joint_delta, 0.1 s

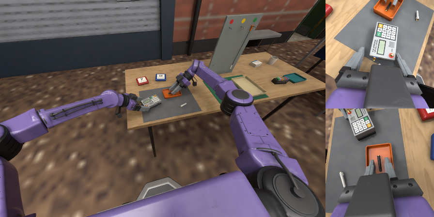R joints 85 30 87 35 105 103 53, 656 -218 847, -6 71 -71, 100 9 0, 29. L joints 98 34 69 92 -55 -32 -18, 585 -8 845, 27 -69 -67, -93 -37 0, 86. Torso joints 636. Camera 124 -18 1347, 61 -15 -77, -24 -97 0

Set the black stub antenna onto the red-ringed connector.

R500505502510501495506471 L498508504513506494487460
